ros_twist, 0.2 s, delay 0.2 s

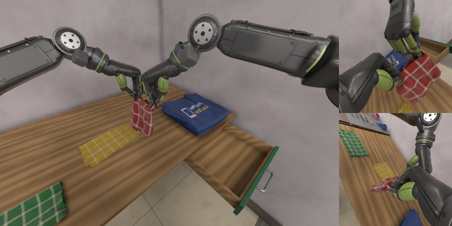R 453 47 1084, 3 10 -99, 25 96 11, 0, tips 15 41 125, 22 51 126, 4 48 126, -12 47 121, -28 49 109. L 516 113 1073, 1 -23 -97, -43 88 -21, 0, tips 15 -37 124, 21 -52 126, 4 -49 126, -13 -47 122, -28 -49 109. Base. Head 0 36. Camera 110 1 1295, 81 0 -59, 0 -100 0

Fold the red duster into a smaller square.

right_twist: {linear: {x: 0.004, y: 0.000, z: -0.002}, angular: {x: 0.00, y: 0.00, z: 0.00}}
right_gripper: {position: 0.000}
right_thumb: {thumb_x: 0.000, thumb_y: 0.000, thumb_z: 0.000}
right_index: {index_x: 0.000, index_y: 0.000, index_z: 0.000}
right_middle: {middle_x: 0.000, middle_y: 0.000, middle_z: 0.000}
right_ring: {ring_x: 0.000, ring_y: 0.000, ring_z: 0.000}
right_little: {little_x: 0.000, little_y: 0.000, little_z: 0.000}
left_twist: {linear: {x: 0.004, y: 0.001, z: -0.002}, angular: {x: 0.00, y: 0.00, z: 0.00}}
left_gripper: {position: 0.000}
left_thumb: {thumb_x: 0.000, thumb_y: 0.000, thumb_z: 0.000}
left_index: {index_x: 0.000, index_y: 0.000, index_z: 0.000}
left_middle: {middle_x: 0.000, middle_y: 0.000, middle_z: 0.000}
left_ring: {ring_x: 0.000, ring_y: 0.000, ring_z: 0.000}
left_little: {little_x: 0.000, little_y: 0.000, little_z: 0.000}
cmd_vel: {linear: {x: 0.000, y: 0.000}, angular: {z: 0.00}}
head: {pan: 0.00, tilt: 0.00}
